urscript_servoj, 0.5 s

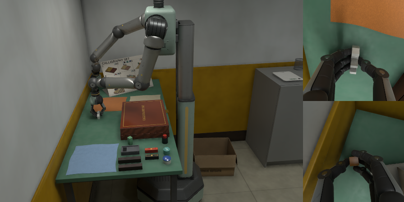R joints 72 29 -124 54 -50 -20 -82, 626 -444 44, 22 -45 -87, -90 -43 0, 18, tips 0 -17 144, 23 4 145, 0 18 147, -23 5 145. L joints 12 -6 -25 76 25 -89 10, 504 62 23, 0 0 -100, -99 -17 0, 13, tips 0 18 144, 23 -12 147, 0 -13 146, -23 -14 147. Torso joints 909. Base. Camera 79 1654 858, 2 -91 -42, -100 -1 -4
servoj([1.2604, 0.5129, -2.1557, 0.9440, -0.8724, -0.3532, -1.4289]) # right
rq_move(219) # right
set_thumb([0.000, -0.017, 0.144]) # right
set_index([0.023, 0.004, 0.145]) # right
set_middle([0.000, 0.018, 0.147]) # right
set_ring([-0.023, 0.005, 0.145]) # right
servoj([0.2118, -0.1088, -0.4352, 1.3197, 0.4433, -1.5556, 0.1716]) # left
rq_move(229) # left
set_thumb([0.000, 0.018, 0.144]) # left
set_index([0.023, -0.012, 0.147]) # left
set_middle([0.000, -0.013, 0.146]) # left
set_ring([-0.023, -0.014, 0.147]) # left
set_torso([0.909])
set_base([0.000, 0.000, 0.0000])

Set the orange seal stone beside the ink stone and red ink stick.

servoj([1.2869, 0.5313, -2.1469, 1.0125, -0.9065, -0.3826, -1.3984]) # right
rq_move(250) # right
set_thumb([0.000, -0.010, 0.142]) # right
set_index([0.023, 0.004, 0.144]) # right
set_middle([0.000, 0.007, 0.143]) # right
set_ring([-0.023, 0.002, 0.145]) # right
servoj([0.2114, -0.1082, -0.4357, 1.3209, 0.4436, -1.5563, 0.1717]) # left
rq_move(255) # left
set_thumb([0.000, 0.002, 0.138]) # left
set_index([0.023, -0.002, 0.143]) # left
set_middle([0.000, -0.005, 0.143]) # left
set_ring([-0.023, -0.005, 0.143]) # left
set_base([0.000, 0.000, -0.0001])
